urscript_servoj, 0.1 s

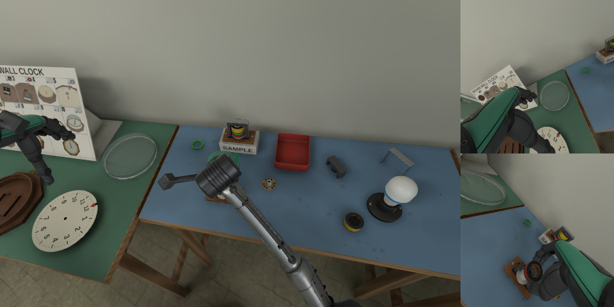R joints 19 40 -11 132 28 -92 32, 463 -224 75, 0 0 -100, 100 1 0, 36, tips 15 21 124, 24 73 125, 6 72 125, -10 42 56, -22 41 51. L joints 102 47 -72 123 67 -95 71, 471 101 251, -1 0 -100, -100 0 1, 96, tips 15 12 123, 21 -106 124, 4 -106 125, -13 -107 122, -28 -104 102. Torso joints 216. Base. Camera 136 -278 617, 61 3 -79, -8 -99 -10
servoj([0.3271, 0.7034, -0.1978, 2.2962, 0.4948, -1.5982, 0.5670]) # right
rq_move(158) # right
set_thumb([0.015, 0.021, 0.124]) # right
set_index([0.024, 0.073, 0.125]) # right
set_middle([0.006, 0.072, 0.125]) # right
set_ring([-0.010, 0.042, 0.056]) # right
set_little([-0.022, 0.041, 0.051]) # right
servoj([1.7865, 0.8256, -1.2618, 2.1461, 1.1761, -1.6667, 1.2399]) # left
rq_move(0) # left
set_thumb([0.015, 0.012, 0.123]) # left
set_index([0.021, -0.106, 0.124]) # left
set_middle([0.004, -0.106, 0.125]) # left
set_ring([-0.013, -0.107, 0.122]) # left
set_little([-0.028, -0.104, 0.102]) # left
set_torso([0.216])
set_base([0.000, 0.000, 0.0000])

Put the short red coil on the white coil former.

servoj([0.3235, 0.7033, -0.1996, 2.2940, 0.4908, -1.5922, 0.5670]) # right
rq_move(197) # right
set_thumb([0.016, 0.030, 0.122]) # right
set_index([0.023, 0.068, 0.124]) # right
set_middle([0.006, 0.067, 0.123]) # right
set_ring([-0.011, 0.042, 0.056]) # right
set_little([-0.021, 0.040, 0.052]) # right
